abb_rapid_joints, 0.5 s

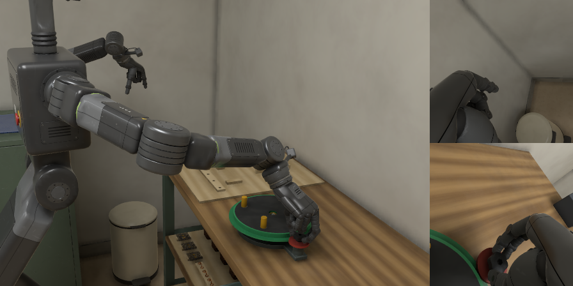R joints 72 73 -87 86 -133 71 -89, 467 -570 68, 0 1 -100, 41 -91 0, 20, tips 15 29 124, 23 64 125, 6 65 125, -9 40 58, -21 40 53. L joints 22 77 -6 123 54 -94 61, 398 435 222, 0 0 -100, -84 -54 0, 72, tips 15 12 123, 16 -106 124, 6 -44 74, -10 -40 66, -21 -39 59. Torso joints 356. Base. Camera -198 -1320 668, 45 82 -35, 88 -48 3
T_ROB_R: MoveAbsJ [72.4,73.0,-87.4,86.1,-132.6,71.4,-89.4], vmax, fine, tool0;
T_ROB_R: g_MoveTo 20.1;
T_ROB_R: Set_thumb [14.7,29.5,123.7];
T_ROB_R: Set_index [23.3,64.0,124.6];
T_ROB_R: Set_middle [5.8,65.1,124.5];
T_ROB_R: Set_ring [-9.4,39.8,58.3];
T_ROB_R: Set_little [-21.1,39.8,52.8];
T_ROB_L: MoveAbsJ [22.1,76.7,-5.9,122.9,54.0,-93.9,60.8], vmax, fine, tool0;
T_ROB_L: g_MoveTo 72.2;
T_ROB_L: Set_thumb [15.1,12.4,122.9];
T_ROB_L: Set_index [15.6,-105.8,123.7];
T_ROB_L: Set_middle [6.2,-43.7,74.3];
T_ROB_L: Set_ring [-9.8,-40.2,66.3];
T_ROB_L: Set_little [-21.2,-39.4,59.3];
Set_torso [356.0];
Set_base [0.0,0.0,0.0];

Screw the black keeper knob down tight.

T_ROB_R: MoveAbsJ [74.3,51.6,-82.9,53.2,-122.8,103.7,-50.9], vmax, fine, tool0;
T_ROB_R: g_MoveTo 5.2;
T_ROB_R: Set_thumb [18.0,60.8,111.2];
T_ROB_R: Set_index [21.2,49.2,119.6];
T_ROB_R: Set_middle [5.6,49.7,118.3];
T_ROB_R: Set_ring [-10.3,41.6,56.4];
T_ROB_R: Set_little [-21.0,40.7,51.1];
T_ROB_L: MoveAbsJ [21.6,76.7,-5.7,122.9,53.9,-93.6,60.9], vmax, fine, tool0;
T_ROB_L: Set_thumb [15.0,12.6,123.5];
T_ROB_L: Set_index [14.8,-106.4,123.2];
T_ROB_L: Set_middle [6.2,-43.7,74.4];
T_ROB_L: Set_ring [-9.9,-40.3,66.4];
T_ROB_L: Set_little [-20.9,-39.4,59.3];
Set_torso [357.5];
Set_base [0.0,-0.2,0.0];
